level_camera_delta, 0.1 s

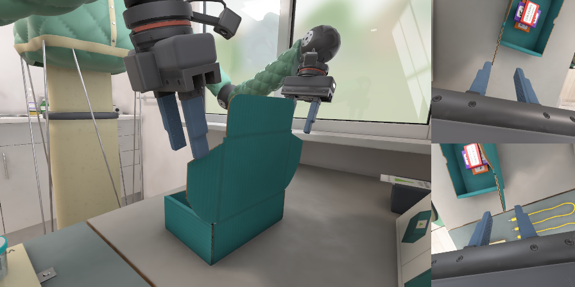R -35 47 270, 18 96 23, 68 5 -73, 39. L 201 42 514, -25 95 -17, -74 -8 67, 40. Base. Camera 1004, 0 17 99, 100 -2 0

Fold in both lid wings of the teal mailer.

R500500500500500500500 L512505486500509500498 B500500500
